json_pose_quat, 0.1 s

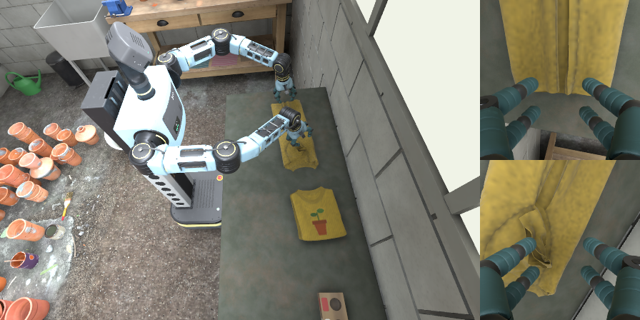R 653 6 887, 33 20 -92, 79 48 39, 49, tips 19 -33 131, 19 32 131, -19 32 131, -19 -32 131. L 605 278 876, 13 1 -99, -99 -10 -13, 46, tips 19 31 131, 19 -31 131, -19 -31 131, -19 31 131. Base. Camera 471 -634 1805, -10 50 -86, 99 1 -11
{"right": {"position": [0.653, 0.006, 0.887], "rotation": [0.099, 0.482, 0.854, 0.170], "gripper": 0.049, "thumb": [0.019, -0.033, 0.131], "index": [0.019, 0.032, 0.131], "middle": [-0.019, 0.032, 0.131], "ring": [-0.019, -0.032, 0.131]}, "left": {"position": [0.605, 0.278, 0.876], "rotation": [0.049, -0.740, 0.669, -0.044], "gripper": 0.046, "thumb": [0.019, 0.031, 0.131], "index": [0.019, -0.031, 0.131], "middle": [-0.019, -0.031, 0.131], "ring": [-0.019, 0.031, 0.131]}, "base": [0.000, 0.000, 0.000]}

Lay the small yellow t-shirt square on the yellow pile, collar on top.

{"right": {"position": [0.654, 0.006, 0.893], "rotation": [0.100, 0.485, 0.851, 0.175], "gripper": 0.050, "middle": [-0.019, 0.033, 0.131], "ring": [-0.019, -0.033, 0.131]}, "left": {"position": [0.606, 0.279, 0.882], "rotation": [0.053, -0.740, 0.668, -0.048], "ring": [-0.019, 0.032, 0.131]}}
